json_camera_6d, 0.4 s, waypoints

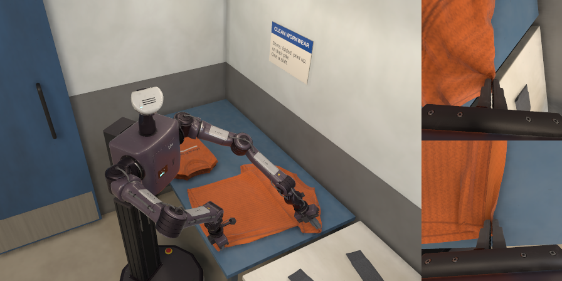R 50 503 1732, 20 73 65, 48 51 -71, 3. L 527 421 1808, 65 71 28, 70 -41 -58, 2. Base. Camera 2237, -1 -81 -58
{"right": {"position": [0.050, 0.503, 1.732], "rotation": [0.854, -0.454, 0.254, 0.482, 0.508, -0.714], "gripper": 0.003}, "left": {"position": [0.527, 0.421, 1.808], "rotation": [0.294, -0.573, 0.765, 0.704, -0.412, -0.579], "gripper": 0.002}, "base": [0.000, 0.000, 0.000]}

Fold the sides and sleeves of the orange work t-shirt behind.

{"right": {"position": [0.049, 0.498, 1.732], "rotation": [0.854, -0.453, 0.256, 0.483, 0.509, -0.712], "gripper": 0.006}, "left": {"position": [0.523, 0.404, 1.806], "rotation": [0.420, -0.633, 0.650, 0.666, -0.271, -0.695], "gripper": 0.000}, "base": [0.000, 0.000, 0.000]}
